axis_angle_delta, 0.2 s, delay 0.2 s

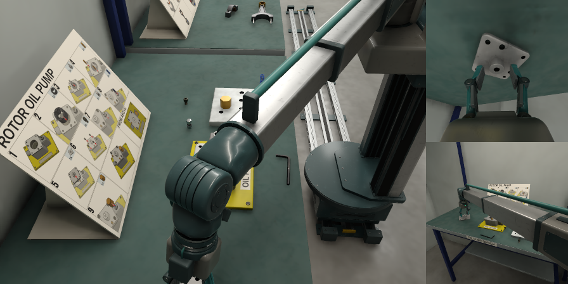R 587 948 897, 10 25 -96, -93 36 0, 52. Base. Camera 502 1197 1477, 10 -74 -67, -99 -10 -3

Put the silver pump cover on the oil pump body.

position: 0.0 0.0 -0.8
base: 0.0 0.0 0.0
